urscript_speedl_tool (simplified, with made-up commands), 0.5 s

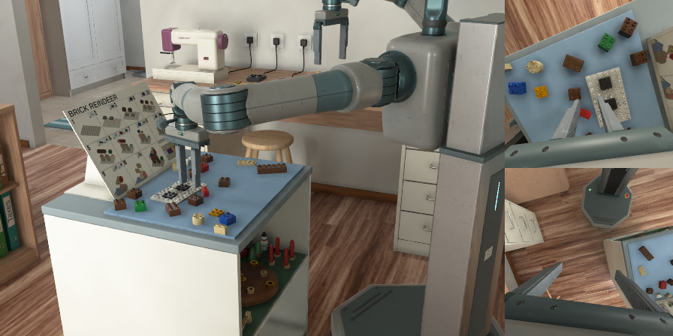R 269 354 1970, 0 100 0, -72 0 -70, 128. L -193 621 1500, 0 100 1, -80 -1 60, 42. Camera 685, -1 36 93, 100 2 0

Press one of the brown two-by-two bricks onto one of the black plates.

right: speedl(in_tool([-0.001, -0.001, 0.000, 0.00, 0.00, 0.00]), a=5)
right: rq_move(0)
left: speedl(in_tool([0.016, -0.039, 0.011, 0.01, 0.00, 0.08]), a=5)
left: rq_move(170)
